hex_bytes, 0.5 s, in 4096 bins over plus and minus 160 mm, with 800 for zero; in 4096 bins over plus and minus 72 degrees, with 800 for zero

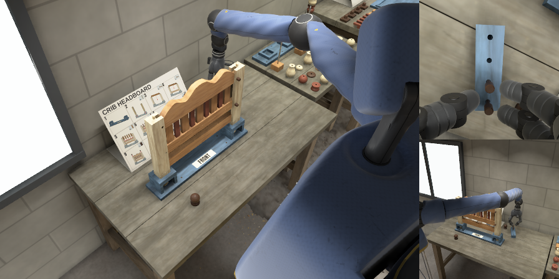R 37 1072 1335, -5 100 -6, -38 -8 -92, 20, tips 0 -22 177, 15 21 178, -15 20 178. Base. Camera 1889, 1 74 68, 100 -1 0

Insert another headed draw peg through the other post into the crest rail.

7DD7F680D8028137ECDED800800800800800800800800800801800800
